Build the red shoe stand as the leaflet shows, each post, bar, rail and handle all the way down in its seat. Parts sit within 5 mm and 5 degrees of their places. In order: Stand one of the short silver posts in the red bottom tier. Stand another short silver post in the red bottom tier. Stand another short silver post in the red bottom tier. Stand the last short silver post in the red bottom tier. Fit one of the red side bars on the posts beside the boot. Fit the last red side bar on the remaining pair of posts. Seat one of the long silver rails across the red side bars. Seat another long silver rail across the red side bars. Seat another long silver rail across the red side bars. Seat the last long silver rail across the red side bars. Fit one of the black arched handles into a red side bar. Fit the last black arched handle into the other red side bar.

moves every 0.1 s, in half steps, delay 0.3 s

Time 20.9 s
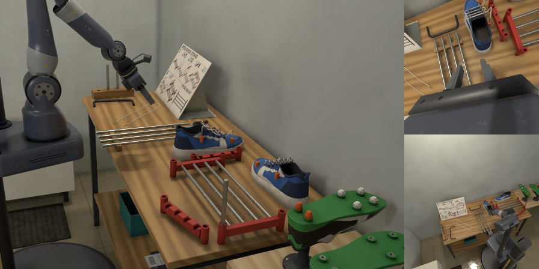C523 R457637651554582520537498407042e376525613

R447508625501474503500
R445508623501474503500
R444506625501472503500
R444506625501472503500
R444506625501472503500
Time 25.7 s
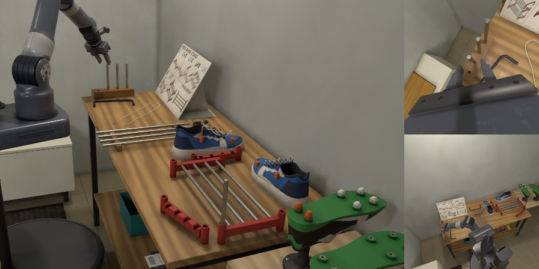C523 R384644801521584550592500460042e358541707

R509534520
R505518510
hold
hold
hold
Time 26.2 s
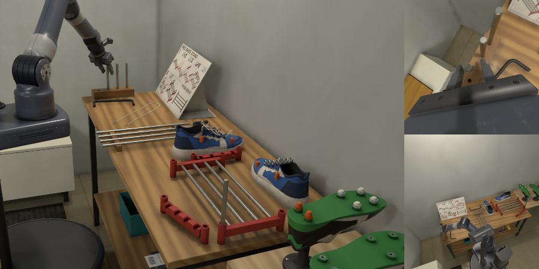C523 R386659808521584550592500461042e361551718

hold
R501498498500500500460
R501498498500500500460
R499498497500500500462
R499498497
hold
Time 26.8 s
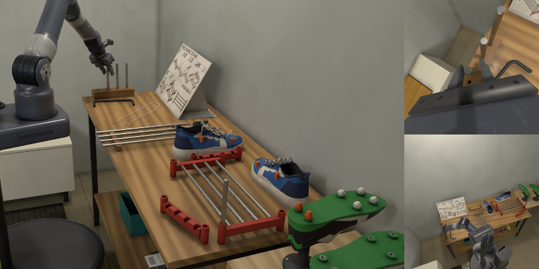C523 R387659809521584550592500461033e361552719

hold
hold
hold
R499474497
R499448497
R500430496
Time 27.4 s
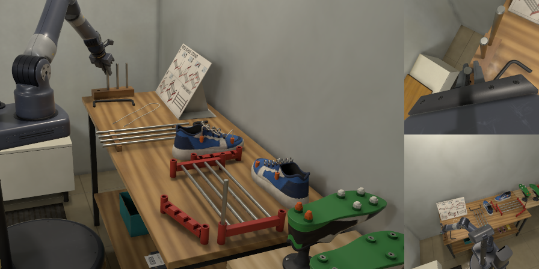C523 R387659809521584550592500461012e361552719

R506430487500502500500
R523450451500510500500
R542478413500518500500
R554492390500524500500
R556496382500526500500
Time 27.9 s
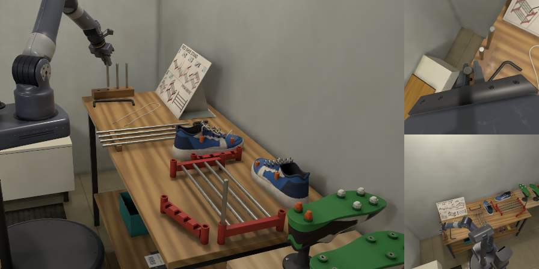C523 R388645806521584550592500460012e360546712

R557496380500526500500
R558496379500526500500
R558496379500526500500
R557496380498526499500
R558496379498528499500
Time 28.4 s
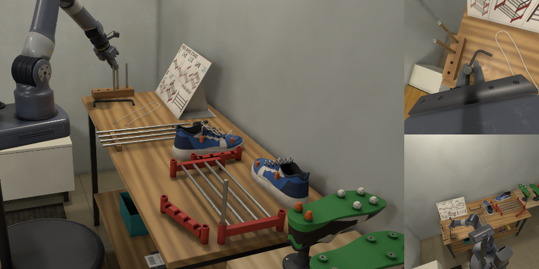C523 R403643777532584544581501441012e362536696

R557494380500528500500
R558494379500526500500
R558496379498526499500
R558496379498526499500
R558494379498526499500
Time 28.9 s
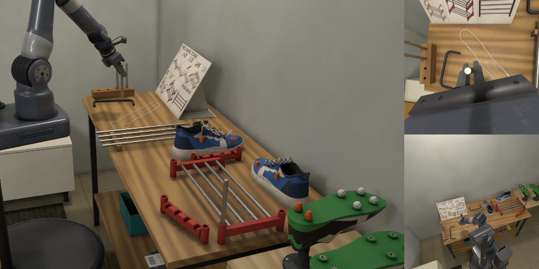C523 R418642744541584536564501423012e362530679

R559494377500528500500
R558496379500528500500
R559496377498526499500
R559494377498526499500
R559494377498526499500
